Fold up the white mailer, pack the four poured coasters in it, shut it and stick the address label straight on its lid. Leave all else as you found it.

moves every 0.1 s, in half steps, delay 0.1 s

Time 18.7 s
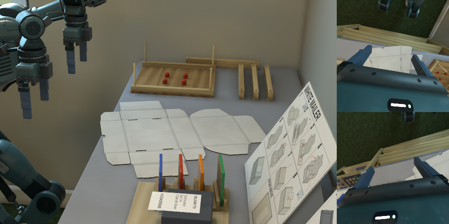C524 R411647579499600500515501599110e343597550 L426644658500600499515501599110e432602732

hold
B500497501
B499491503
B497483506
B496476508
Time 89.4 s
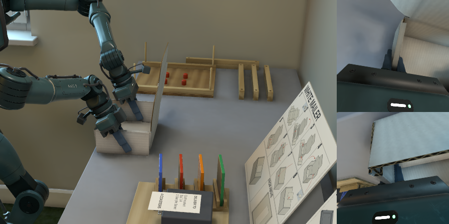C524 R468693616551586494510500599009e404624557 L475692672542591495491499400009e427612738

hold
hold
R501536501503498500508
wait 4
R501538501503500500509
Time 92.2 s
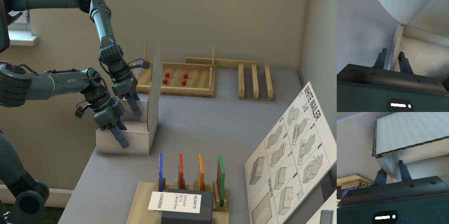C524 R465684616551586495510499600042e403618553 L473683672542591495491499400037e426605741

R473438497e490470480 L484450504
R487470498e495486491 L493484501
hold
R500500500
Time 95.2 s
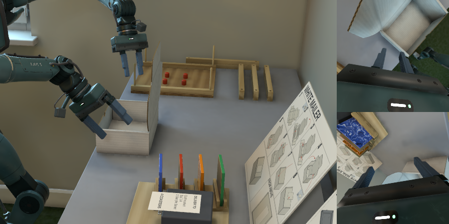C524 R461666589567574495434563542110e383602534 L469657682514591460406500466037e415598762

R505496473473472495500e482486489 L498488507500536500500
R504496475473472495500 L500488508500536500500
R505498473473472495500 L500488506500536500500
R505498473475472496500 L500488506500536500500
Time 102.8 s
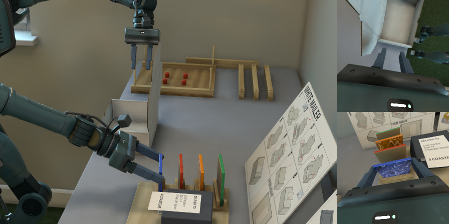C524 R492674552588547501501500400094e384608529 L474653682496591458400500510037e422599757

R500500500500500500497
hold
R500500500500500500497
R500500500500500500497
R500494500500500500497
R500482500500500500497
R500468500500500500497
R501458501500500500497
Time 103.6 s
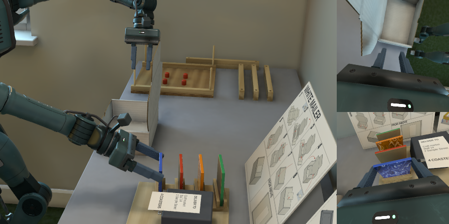C524 R492671552588547501501500400094e384606529 L474653682496591458400500510037e422599757

R493456507504504504497
R477462516514514512497e493458498
R462472527520520517497e483472494
R450482537520522519497e478484490
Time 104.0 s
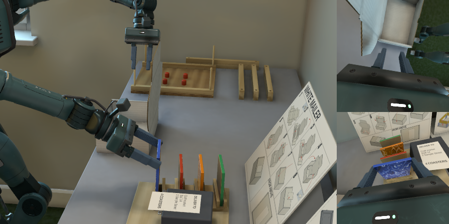C524 R489663555586552498494507400094e381598528 L474653682496591458400500510037e422599757

R447486543522522521497e482496492
R452488549524522521497e492492497
R457494550524522521497e501486501
R459494550523522522500e512486508
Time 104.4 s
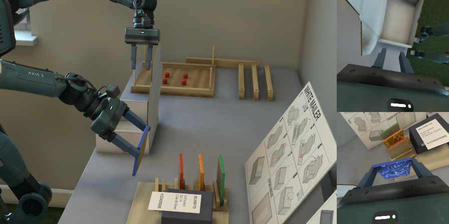C524 R478660564576565494475521405094e379596527 L474653682496591458400500510037e422599757

R455496549523522522500e507486505
R447498546523522519500
R444498543523522519500
R444496543524522521500
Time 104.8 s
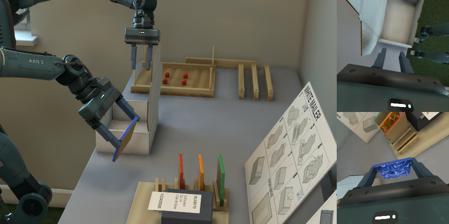C524 R467659574564577494456530416094e380594528 L474653682496591458400500510037e422599757

R451498544523522522500
R465498545522522521500
R478500550523522522500
R487502557524522521500
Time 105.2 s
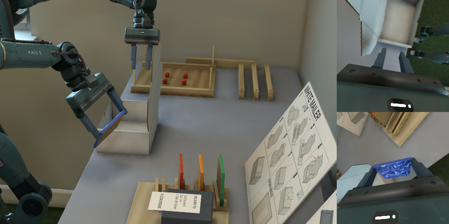C524 R458658584550587499437535430094e384592530 L474653682496591458400500510037e422599757

R493504563524522521500
R495506566523522519500e545488532
R498508569523522519500e547494533
R502508568522522521500e547504533
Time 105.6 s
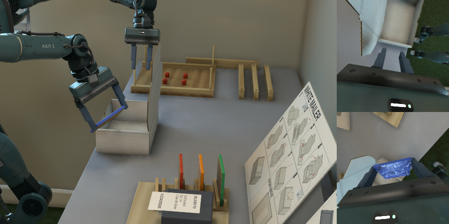C524 R456659597537593507421535449094e393591536 L474653682496591458400500510037e422599757

R505508568523522522500e544508533
R507510567524522521500e539508534
R510512567524522521500
R511514566523522519500
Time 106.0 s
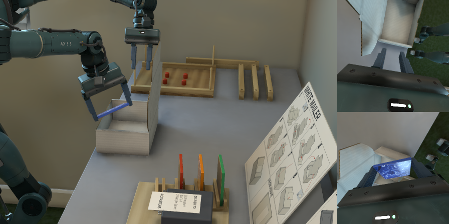C524 R457662612523596518409528469094e402593544 L474653682496591458400500510037e422599757

R511518563523522519500
R510522556523522519500
R512528549523522519500
R515538543523522519500
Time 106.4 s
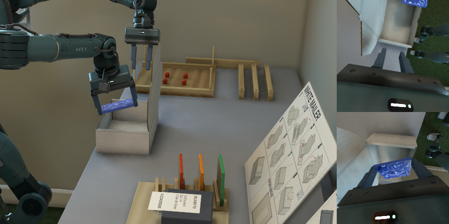C524 R459665624514595529403518487094e408597549 L474653682496591458400500510037e422599757

R517546539523522519500e519540524
R517554536523524519500
R513544526518518516500
R505522512510508508500
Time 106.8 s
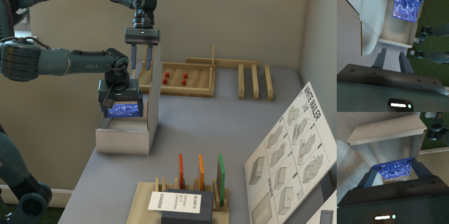C524 R463677634505589545400501508094e412609555 L474653682496591458400500510037e422599757

R503504503
hold
hold
R501542507
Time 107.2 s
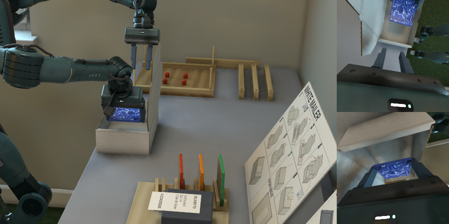C524 R463678635504588547400500510094e412610555 L474653682496591458400500510037e422599757

R502582514
R502584514e507542523
R502558509501502499500e505528517
R501536501e502514509
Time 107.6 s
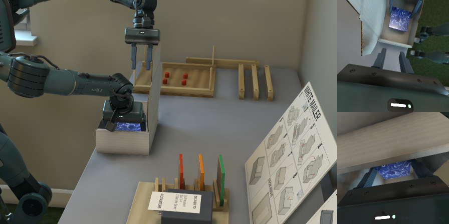C524 R464693637504588547400500510094e414618560 L474653682496591458400500510037e422599757

R500522500e501508504
Re500508503
hold
hold
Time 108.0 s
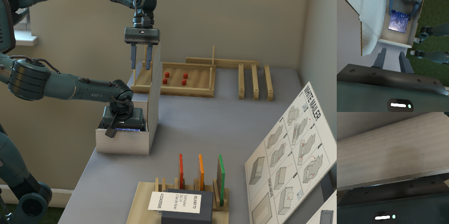C524 R464695637504588548400499510094e414619560 L474653682496591458400500510037e422599757

hold
R500508500499500499510
hold
R497508500
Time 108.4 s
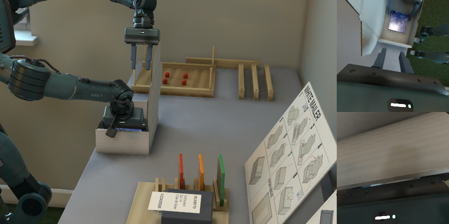C524 R465695637505588548400500510103e414619560 L474653682496591458400500510037e422599757

hold
R494500500
R493462495
R493418490497498497500
R494402481490492492500e494436476
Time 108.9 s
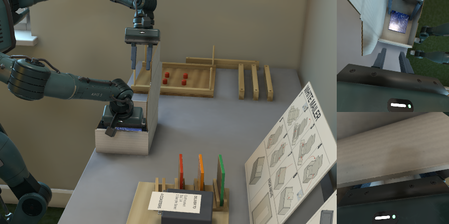C524 R464690636505588547400500510104e413615557 L474653682496591458400500510037e422599757

R490414477484486488500e494428478
R487428471481482482500
R483438467478478482500
R485448460477476481500
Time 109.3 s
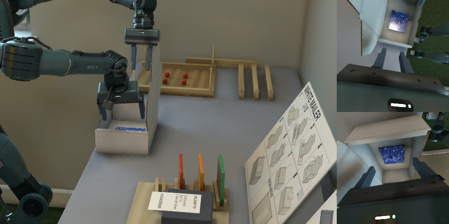C524 R462674632509592539400509500104e412604554 L474653682496591458400500510037e422600757

R487462455476476479500
R488474448477478481500
R487480441477478481500e472468472
R488486433476478479500
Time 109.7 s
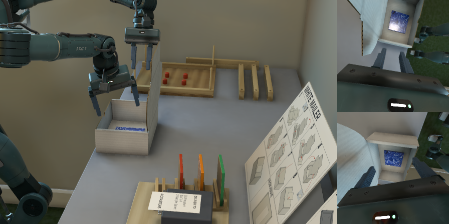C524 R458664620519595523405524478104e405593547 L474653682496591458400500510037e422599757

R489488429476476479500
R491492430477478481500
R493494427477478481500
R498496426477478481500
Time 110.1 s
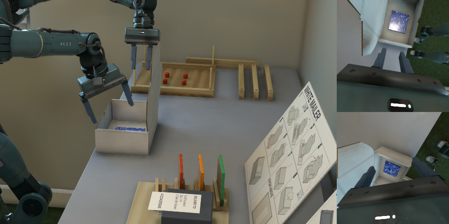C524 R456662607530595512414532460104e399591541 L474653682496591458400500510037e422599757

R501496426476478479500e455496465
R503498427476478479500e453498467
R507498431476478479500e456506470
R514500438477478481500e462508476
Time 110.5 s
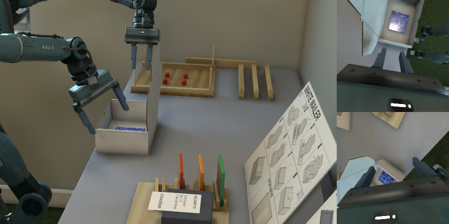C524 R457661590544590501430535438104e386592531 L474653682496591458400500510037e422599757

R521500446477478481500e471510483
R535502452476478479500e482508489
R549502456477476478500
R560504456477476478500
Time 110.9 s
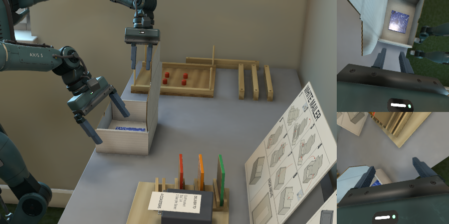C524 R461661579556583496445533423104e382593529 L474653682496591458400500510037e422599757

R563506459476478479500
R559508457476478479500
R553506454478478479500
R549508450478478479500
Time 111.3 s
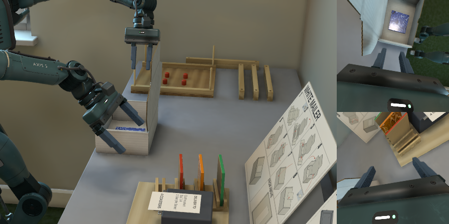C524 R474662570570571494465525410104e383595529 L474653682496591458400500510037e422599757

R548510448477478478500
R547512454477478478500
R549514456476478479500
R551520461476478479500
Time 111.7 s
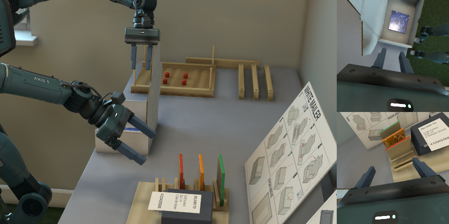C524 R485665560581559496485514402104e382600528 L474653682496591458400500510037e422599757

R548524467480480481500
R529516482486488488500
R510504493
hold
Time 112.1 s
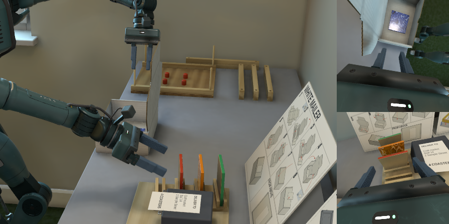C524 R495669553588547500500500400104e385607529 L474653682496591458400500510037e422599757

hold
R526512496501496499506
R553524493501494499500
R553526495
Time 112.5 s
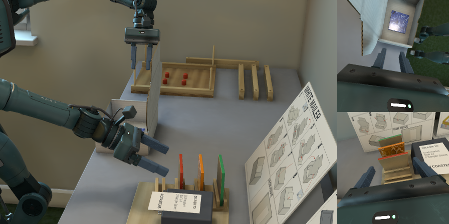C524 R499670552589546502502500400110e389610532 L474653682496591458400500510037e422599757

R538518500
R520508501
hold
hold
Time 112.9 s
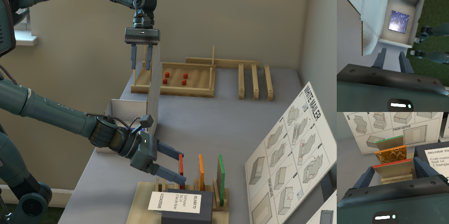C524 R506674552589546502503500400110e393612535 L474653682496591458400500510037e422599757

hold
R500500500500500500497
R500500500500500500497
R500500500500500500497
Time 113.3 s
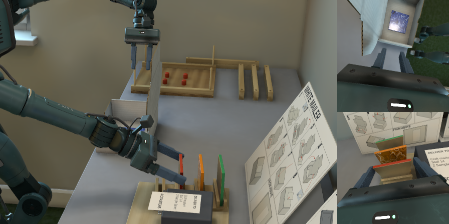C524 R506674552589546502503500400107e393612535 L474653682496591458400500510037e422599757

hold
R500500500500500500497
hold
R500500500500500500497
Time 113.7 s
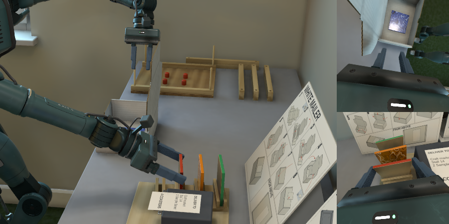C524 R506674552589546502503500400101e393612535 L474653682496591458400500510037e422599757

hold
R500500500500500500497
hold
R500500500500500500497
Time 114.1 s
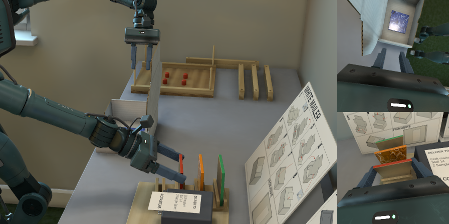C524 R506674552589546502503500400094e393612535 L474653682496591458400500510037e422599757

hold
R500500500500500500497
R500500500500500500497
R500500500500500500497
R500500500500500500497
R500494500500500500497
R500482500500500500497
R500468500500500500497
R500456500500500500497
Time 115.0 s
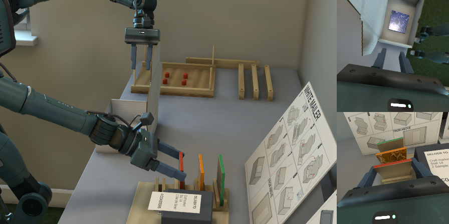C524 R506670552588547502503500400094e393609535 L474653682496591458400500510037e422599757

R491454508504504504497
R475462520514512512497
R456470532519520518497
R443480538522522521497e481462491
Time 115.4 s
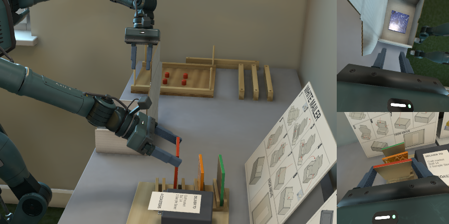C524 R500662556585553499494508401094e392596534 L474653682496591458400500510037e422599757

R439488540523522522500e475488485
R440494541523522522497e475496485
R441494543523522522497
R440496544524522521497
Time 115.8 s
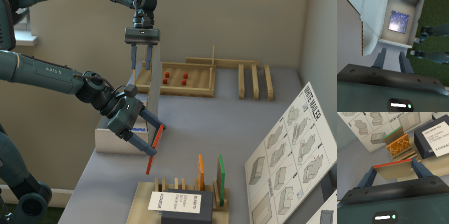C524 R487660565574567495474522406094e387594531 L474653682496591458400500510037e422599757

R437496541524524521497
R435498535522524521497
R432498535522522521500
R430498534524522521497
